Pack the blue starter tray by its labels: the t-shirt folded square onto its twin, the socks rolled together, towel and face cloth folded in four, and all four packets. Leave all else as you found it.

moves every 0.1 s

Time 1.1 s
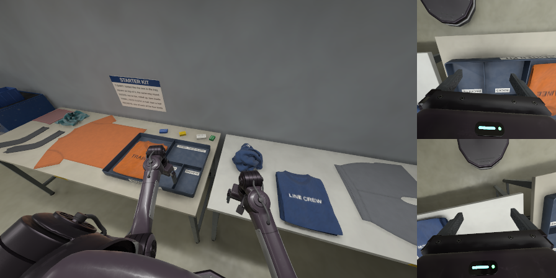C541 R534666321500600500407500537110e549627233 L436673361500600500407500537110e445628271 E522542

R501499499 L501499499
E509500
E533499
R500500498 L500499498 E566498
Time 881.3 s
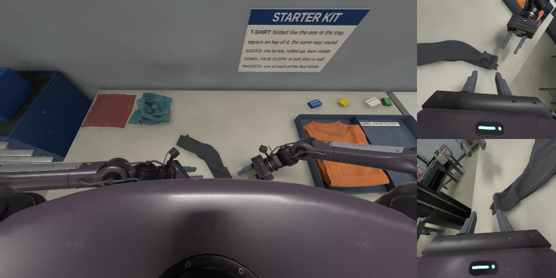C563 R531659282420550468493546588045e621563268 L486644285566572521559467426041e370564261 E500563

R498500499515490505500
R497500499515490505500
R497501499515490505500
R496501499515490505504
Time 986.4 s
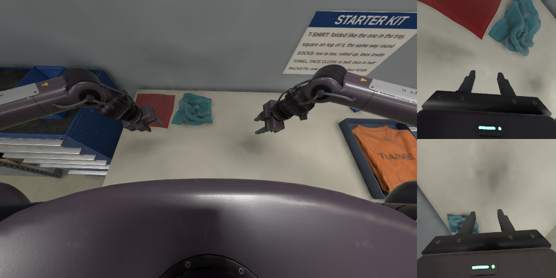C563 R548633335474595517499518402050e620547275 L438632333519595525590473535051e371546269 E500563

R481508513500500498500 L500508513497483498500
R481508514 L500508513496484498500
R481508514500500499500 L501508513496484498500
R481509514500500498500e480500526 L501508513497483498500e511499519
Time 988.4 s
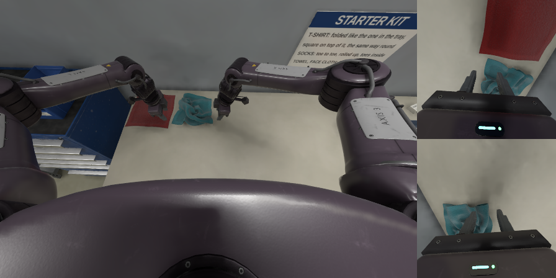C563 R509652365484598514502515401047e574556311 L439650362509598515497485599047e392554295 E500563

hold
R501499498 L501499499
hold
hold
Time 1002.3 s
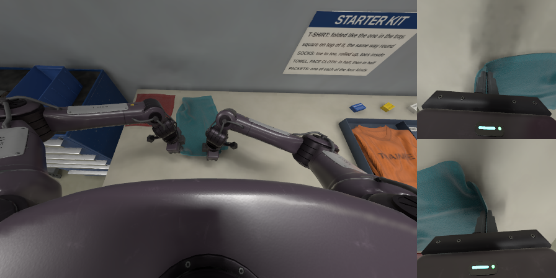C563 R497671313485599500503500400003e577599290 L462666319513599501497500600003e391566293 E500563

L504500494
R501500498499500500500
R500499499 L500499499
hold
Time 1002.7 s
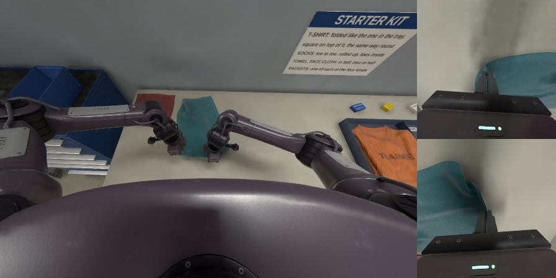C563 R497671311485599499503499400003e578598290 L463666318513599501497500600003e391566293 E500563

hold
R503493501e502493506 L502495500
R505486503e505485512 L504491501
R507478506e507477517 L507486503
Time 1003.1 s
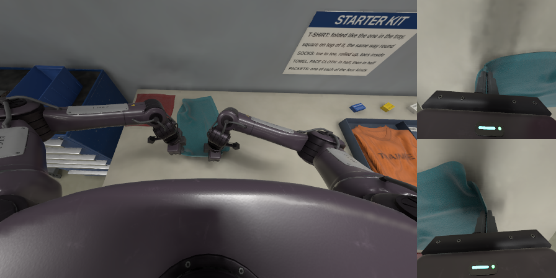C563 R498669312485599499503500400003e579595293 L463665318513599501496500600003e391565294 E500563

R509472507e508471519 L508482504
R510468507e509467518 L508480504
R510468506e509466516 L509480504
R509469507e508465515 L509480503
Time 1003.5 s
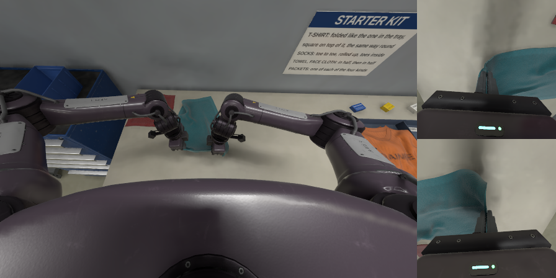C563 R502655316485599499503500400003e583582300 L467656320513599501497500600003e393562296 E500563

R509470507e508465513 L508480503
R509469507e507464511 L508480503
R509470507e508464508 L508481504
R507475505e505469506 L506485503
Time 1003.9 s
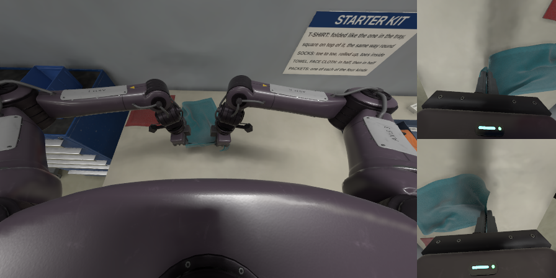C563 R506642319485599499503500400003e587566305 L470648322513599501497500600003e395559298 E500563

R505482503e503476504 L504489502
R503490501e501487502 L502494500
hold
hold
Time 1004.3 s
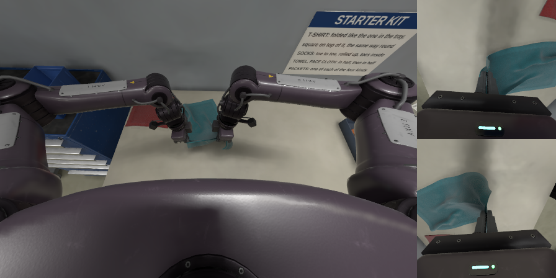C563 R507637320485599499503499400003e588559306 L471645323513599501497500600003e396558299 E500563

hold
hold
R501499499
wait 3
L500499499500500501500
hold
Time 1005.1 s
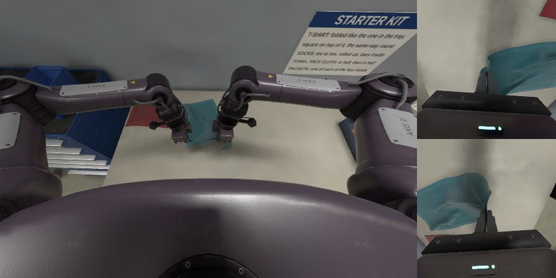C563 R507638320485599499503499400003e588559306 L472645323513599501497500600003e396558299 E500563

R503502497 L502500496
R508506492500500499500e504493499 L506502491
R512511485500500498500e506486499 L510504485
R515514480500500497500e507490498 L512506480
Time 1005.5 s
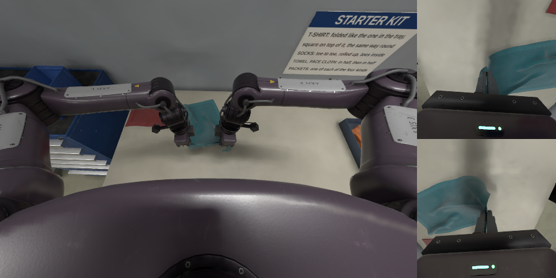C563 R511641316487599499503499400003e590556305 L475646319512599501496500600003e397559300 E500563

R514517478500500497500e503499498 L511507478
R511518479500501496500 L508508479
R507518481500500496500 L505508481
R504518483500500497500 L503509483
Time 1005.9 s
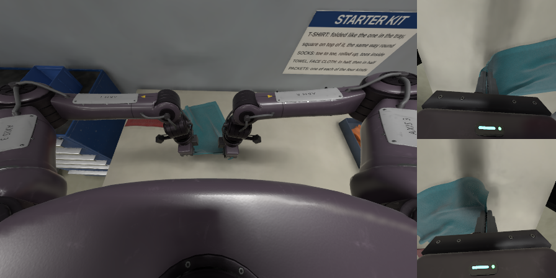C563 R515649308492600499503499400003e590558305 L478650311512599501496500600003e399562301 E500563

R501517484500500497500 L500509485
R499516486 L498509486
R493515488500500498500 L492510489
R485515490 L484510490
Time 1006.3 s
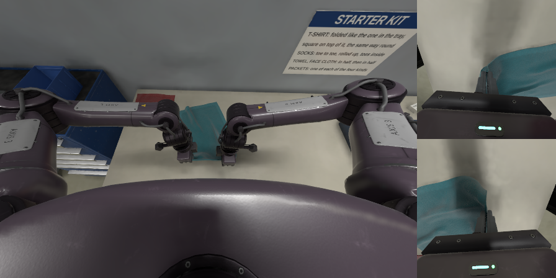C563 R512657303495600499503499400003e586563306 L476654305512599501496500600003e398565299 E500563

R478515491 L477511491
R473514491 L473511491
R474514491 L474512491
R477515492 L477512492e481498483
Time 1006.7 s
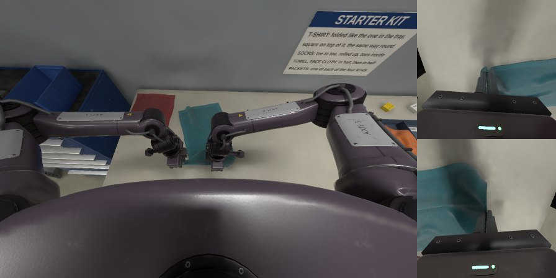C563 R503662300495600499503499400003e575569309 L467659302513599501496500600003e389565291 E500563

R479516492 L479512493e484497485
R481517492 L480513493
R482517493 L481514492
R481517493e479510500 L481514493
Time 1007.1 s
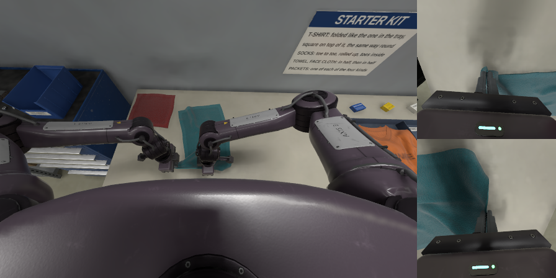C563 R493671296495600499503499400003e565575309 L456666299512599500497500600003e383565284 E500563

R483516494e481509499 L483512495
R488512496e487508498 L487510496
R494507497e493505499 L492506497
R499503498e497501500
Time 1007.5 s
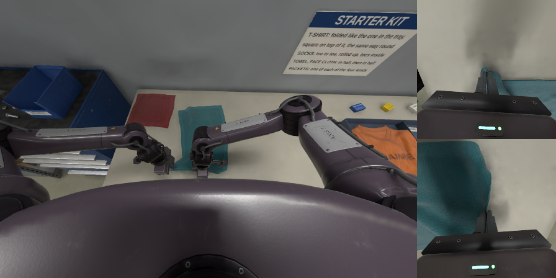C563 R488676295495600499503499400003e559578309 L451670298513599501496500600003e380565279 E500563

hold
hold
hold
R501499499501500500510
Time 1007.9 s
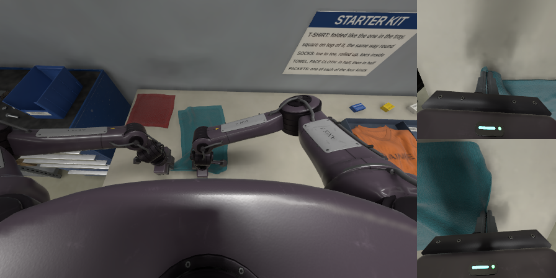C563 R488676295495600499503499400003e559578309 L451670298512599501497500600003e379565279 E500563

R501499499501500500509
hold
hold
hold
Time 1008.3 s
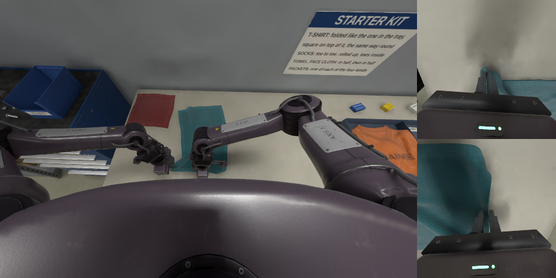C563 R488676295495600500503500400012e559578309 L451670298512599501496500600003e379565279 E500563

hold
R500499499500500500517
R501496499500500501500
R502491499501500501527
R505482500503500502500
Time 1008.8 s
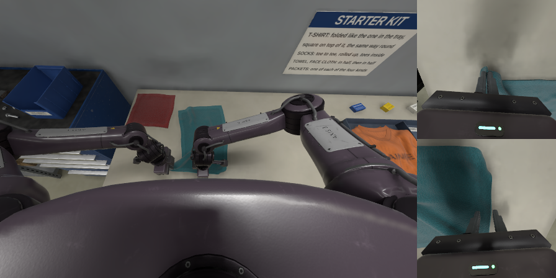C563 R489674295494600500503501400028e560578309 L451670298512599501497500600003e379565279 E500563

R508475499504500503511
R512479499503500502500
R514487500
R517491501
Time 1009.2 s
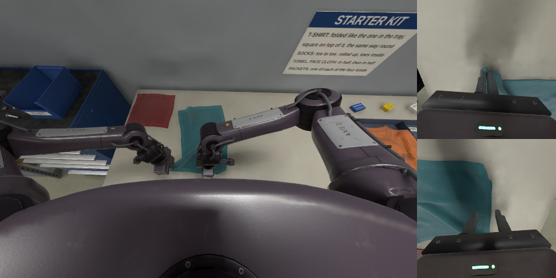C563 R494666295492600504503505400039e567573310 L451670298512599501497500600003e379565279 E500563

R520492502
R524493502
R527495502
R530496502e529489493
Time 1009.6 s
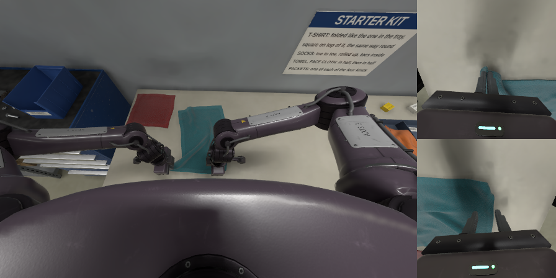C563 R504663297491600504503505400039e577570308 L451670298512599501497500600003e379565279 E500563

R532497503e531488491
R528498503
R522499502
R512499501
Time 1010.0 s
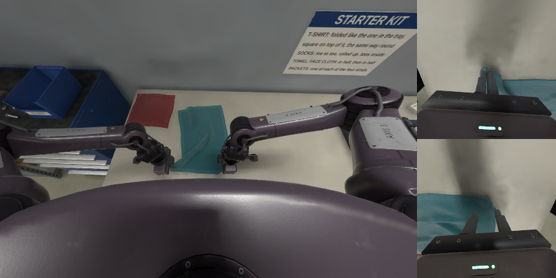C563 R515662298491600504503505400039e589566304 L451669298512599501497500600003e379565279 E500563

R505500500 L500500499
R501500499
hold
hold
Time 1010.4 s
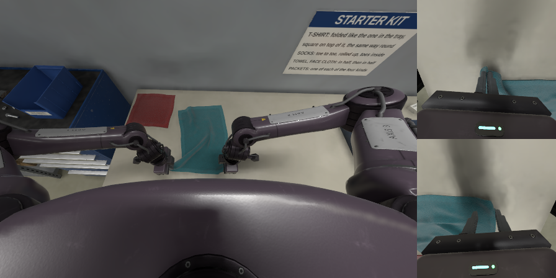C563 R515662298492600504503505400039e590566303 L451670298512599501497500600003e379565279 E500563

hold
R500500499
R500501500
hold
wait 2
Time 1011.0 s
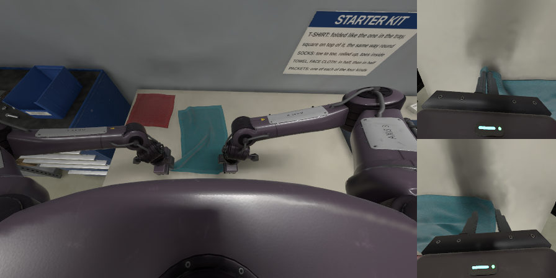C563 R515663299492600504503504400039e590566303 L451670298512599501497500600003e379565279 E500563

R500504498
R499509497
R497515496
R496518496501500500504
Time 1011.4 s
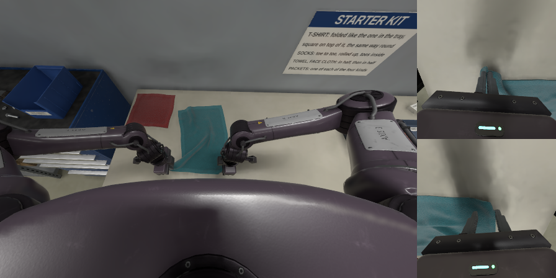C563 R514668298492600504503505400039e588569303 L451670298512599501497500600003e379565279 E500563

R497516496
R499512497
R500506498
hold
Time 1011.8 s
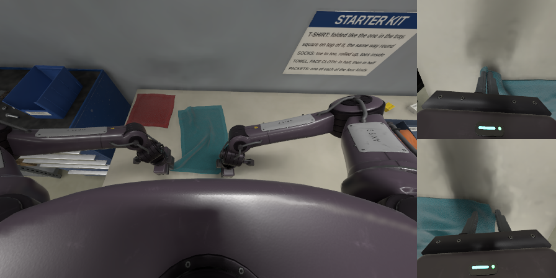C563 R514672297492600505503505400039e587572303 L451670298512599501497500600003e379565279 E500563

hold
hold
hold
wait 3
R497500497
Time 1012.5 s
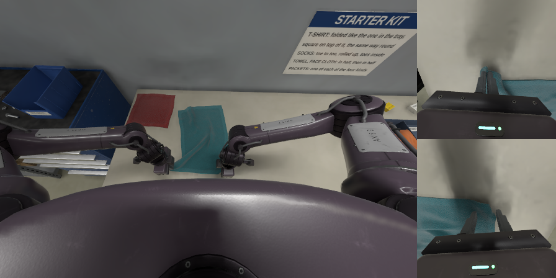C563 R513672297492600505503505400043e587572303 L451670298512599501497500600003e379565279 E500563

R492500495501500499497
R489501494502500498500
R490503495502501498500
R494507496e487503504
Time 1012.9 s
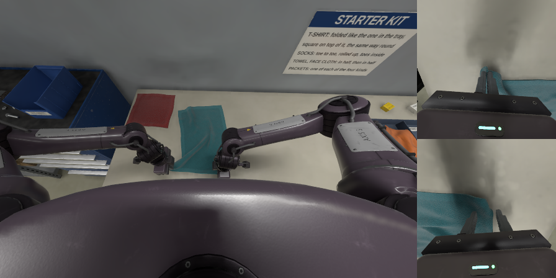C563 R509673295494600507503507400043e581575305 L451670298512599501497500600003e379565279 E500563

R499510498501500499500e493503502
R501510499
R502509499
R501506499
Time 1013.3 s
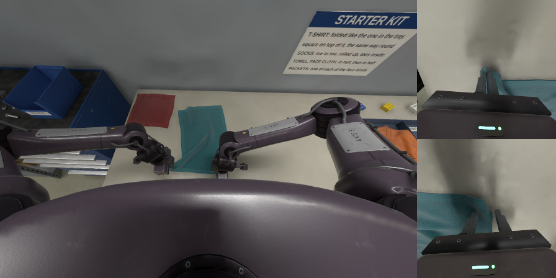C563 R509677295495600508503508400040e579576305 L451670298512599501497500600003e379565279 E500563

hold
hold
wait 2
R501500499
hold
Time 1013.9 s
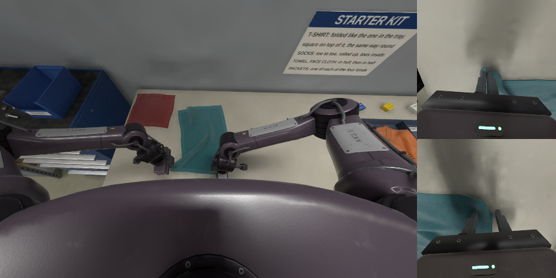C563 R509678295495600508503508400040e579577305 L451670298512599501497500600003e379565279 E500563

R501501499
hold
hold
R500500499
R501501499
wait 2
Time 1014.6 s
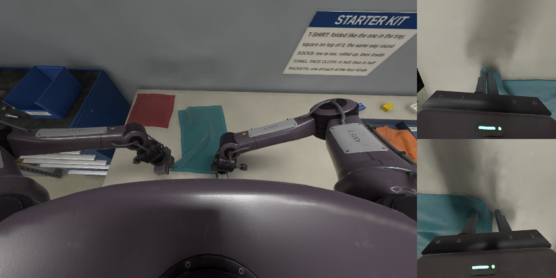C563 R509679295495600508503508400040e579577305 L451670298512599501497500600003e379565279 E500563

R501501499500500500493
R501501500
R501501500500500500492
R501501501
hold
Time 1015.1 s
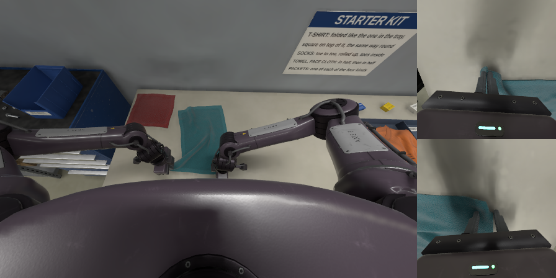C563 R509679295495600507503507400033e579577305 L451670298512599501497500600003e379565279 E500563

R500500501501500500492
R500500502
R501501501500500501492
hold
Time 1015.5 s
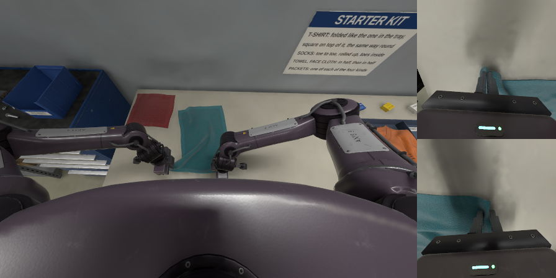C563 R509679296494600508503508400017e579577305 L451670298512599501497500600003e379565279 E500563

R501501500500500500493
hold
R501502499500500500495
hold
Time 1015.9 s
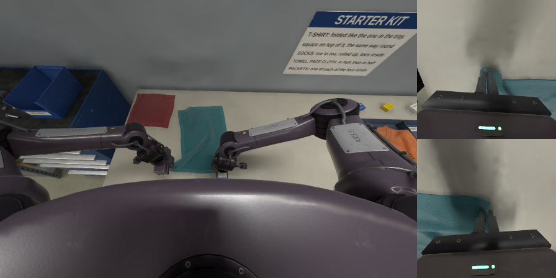C563 R509679296494599508503509400007e579577305 L451670298512599501497500600003e379565279 E500563

R501502499499500500497
hold
hold
R502496496499500500500 L502497492
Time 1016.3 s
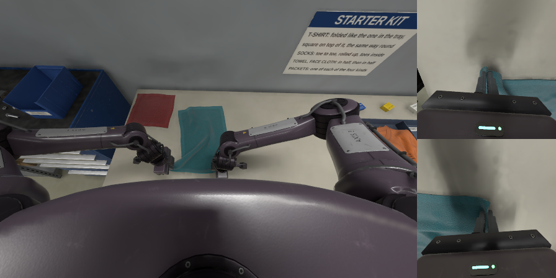C563 R509678296495600508503508400005e579577305 L451670298512599501496500600003e379565279 E500563

R502489492497500500497 L502495484500500501500
R502481488495499500500 L502491478500500503500
R502475486494499500500 L502487476500500504500
R503472487 L503484480
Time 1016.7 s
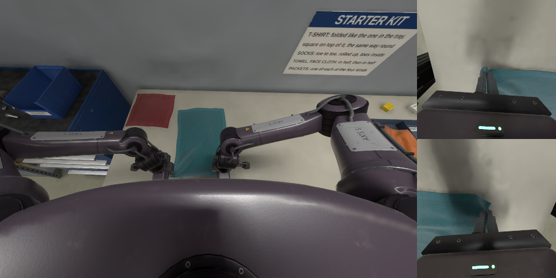C563 R510670291494600501504501400005e581574305 L452665288509600501497500600003e379565278 E500563

R503471491 L503481486
R503470492499500499500e501484505 L502478491
R502469494e499476509 L502476493
R502470495e495467511 L502475495
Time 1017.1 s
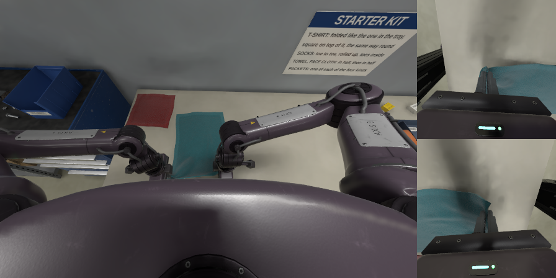C563 R510656289495600500503500400005e581567308 L453656285509600501497500600003e377562278 E500563

R503471497e496463510 L502474498
R503471500e499469505 L503473501
R503471503e503469503 L503473503
R503471507e503466500 L503472506e502493504
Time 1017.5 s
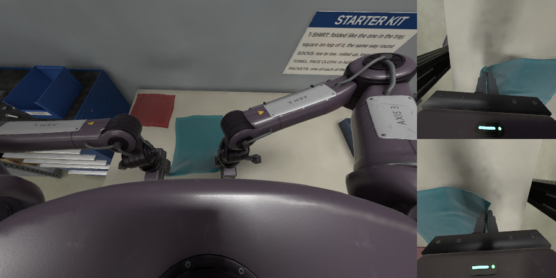C563 R512644290495600500504500400005e581552310 L454644286509600500497500600003e377558279 E500563

R502472509e506471498 L503472508e504480508
R502477509e506482497 L502476508e504473509
R502484507e506489497 L501482508e502478507
R501492504 L501491503
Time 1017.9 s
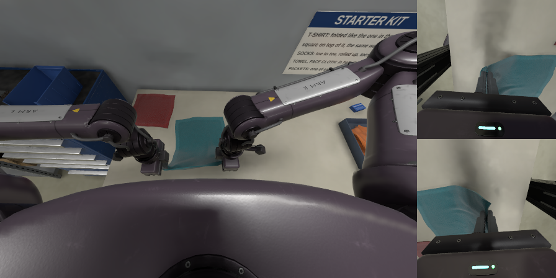C563 R512635294495600500504500400005e582542309 L454634290508600500497500600003e378548281 E500563

L501496500
R500499499
hold
hold
hold
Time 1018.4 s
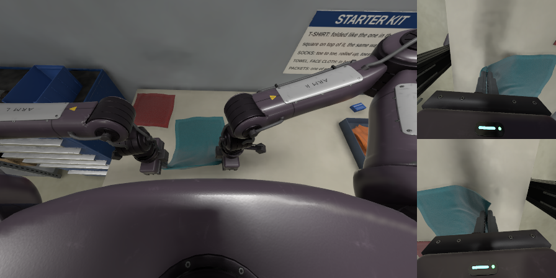C563 R512634294495600500504500400005e583542309 L454634290509600500497500600003e378548281 E500563

L502500499
hold
hold
hold
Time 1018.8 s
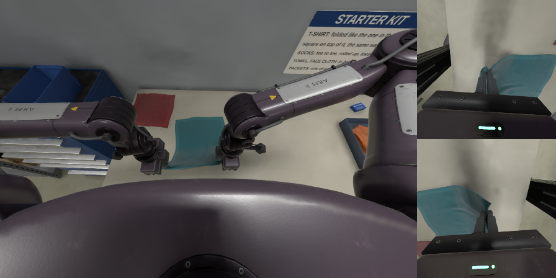C563 R512634294495600500504500400005e583542309 L454634290509600500497500600003e378548282 E500563

hold
hold
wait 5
B501500500
B508500500
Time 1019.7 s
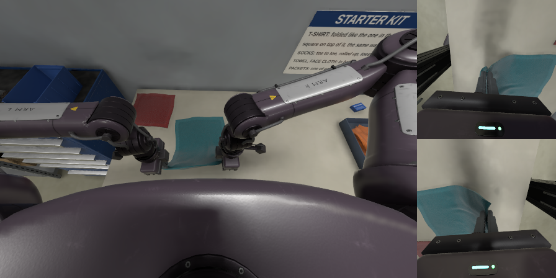C563 R512634294495600500504500400005e583542309 L454634290509600500497500600003e378548282 E500563

L501500499 B519500500
B528500500
B529500500
B522500500
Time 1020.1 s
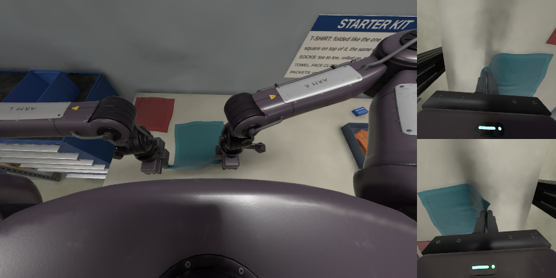C563 R512634294495600500504500400005e583542309 L454634291509600500497500600003e378548282 E500563

hold
hold
hold
hold
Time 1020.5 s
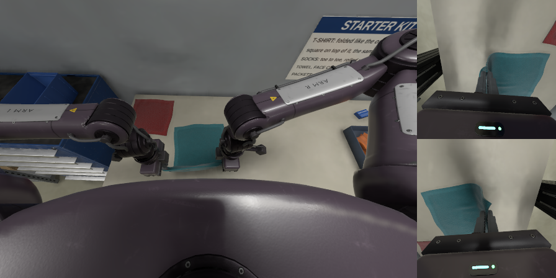C563 R512634293495600500504500400005e582542309 L454634289509600501497500600003e378548282 E500563

hold
hold
hold
hold
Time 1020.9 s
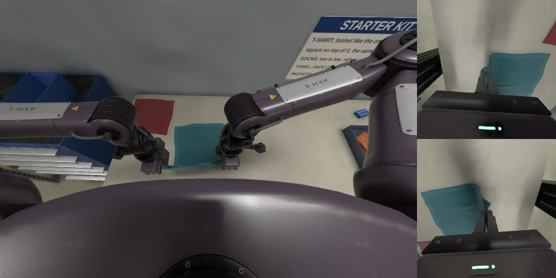C563 R512635294495600499504500400005e583542308 L454634290509600500497500600003e378548281 E500563

hold
hold
hold
hold
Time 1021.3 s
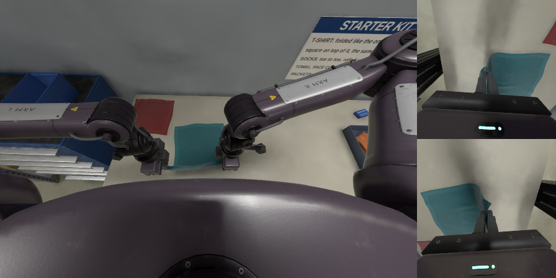C563 R512634294495600500504500400005e583542310 L454634290509600501497500600003e378548282 E500563

hold
hold
hold
hold
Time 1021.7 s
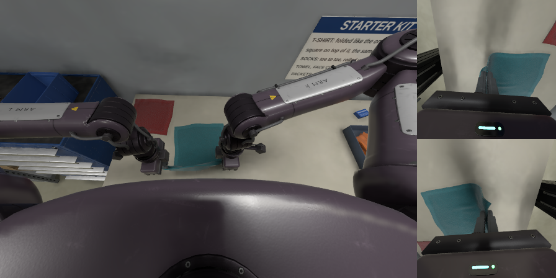C563 R512634294495600500504500400005e583542309 L454634290509600500497500600003e378548282 E500563

hold
R501500505 L500500505
R500500512 L500500512
R500500520499499500500 L500500519499499500500
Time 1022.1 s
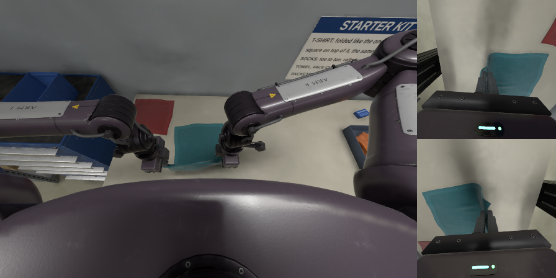C563 R512634297495600500504500400005e583542309 L454634293509600500497500600003e379548282 E500563

R500500524 L500500524
R500500526499499501500 L500501525499499500500
R500501526 L500502525
R500502525499499500500 L500503524499499501500e508495511
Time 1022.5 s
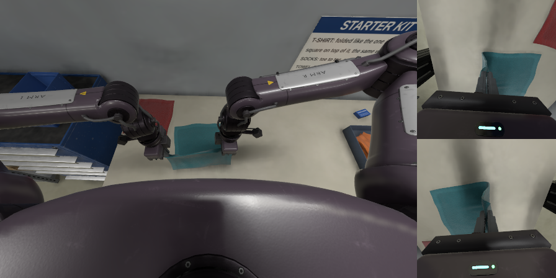C563 R511635308495600498505498400005e584542308 L454635303509600498495502600003e380548284 E500563

R500504524498499500500 L499504523499499501500e510489512
R500506524498499500500 L499506524498499500500e509494511
R500508524498499500500 L499508524498499500500e509499511
R500510524498499500500 L499510523498499500500
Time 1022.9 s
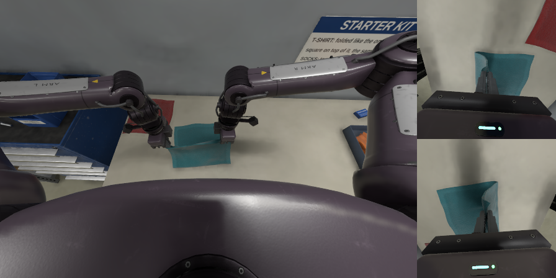C563 R511637318495600495506496400005e582543309 L453637313508600496494505600003e384545289 E500563

R499512523498499500500 L500511522498499500500
R500513522498499500500 L499512521498500500500
R500513522498499500500 L499513520498500500500
R500513521498500500500 L499513519498499500500
